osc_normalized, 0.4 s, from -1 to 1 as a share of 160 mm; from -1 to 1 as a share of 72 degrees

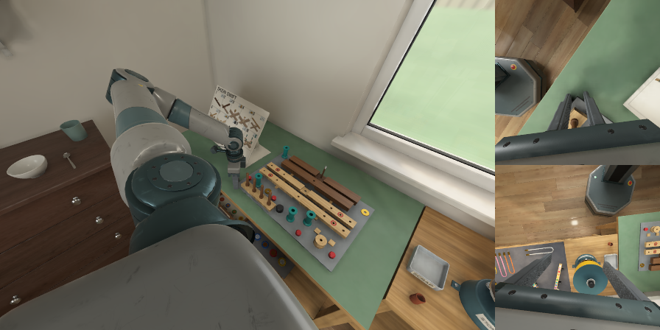R 603 -303 392, 0 0 -100, 0 100 0, 128. L 299 577 14, -1 0 -100, 50 87 0, 30. Base. Head 62 45. Camera 91 73 688, 33 62 -71, 88 -47 0

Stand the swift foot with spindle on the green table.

[0.000, 0.000, 0.000, 0.000, 0.000, 0.000, -1.00, 0.118, 0.010, 0.001, 0.000, 0.000, 0.000, 0.53, 0.000, 0.000, 0.000, 0.000, 0.000]
